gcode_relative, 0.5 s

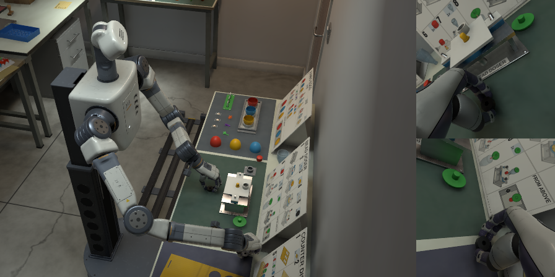R 640 -290 17, 0 0 -100, 57 82 0, 21, tips 15 28 124, 23 64 125, 6 63 125, -10 40 59, -21 40 53. L 442 17 17, 0 0 -100, -100 -9 0, 20, tips 15 -30 124, 24 -65 125, 6 -65 125, -9 -40 59, -21 -40 53. Base. Camera 667 -1271 1405, -14 75 -64, 98 19 2

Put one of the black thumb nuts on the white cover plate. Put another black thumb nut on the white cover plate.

T1 G91 G1 X-8.7 Y25.4 Z38.2 A0.0 B-0.2 C13.1 S6.1
T1 M100 (ring) -0.9 1.6 -2.0
T1 M100 (little) -0.3 0.8 -1.2
T2 G91 G1 X21.2 Y6.7 Z79.5 A-0.1 B-0.1 C5.8 S5.0
T2 M100 (ring) -1.0 -0.7 -0.4
T2 M100 (little) -0.3 -0.9 -1.8
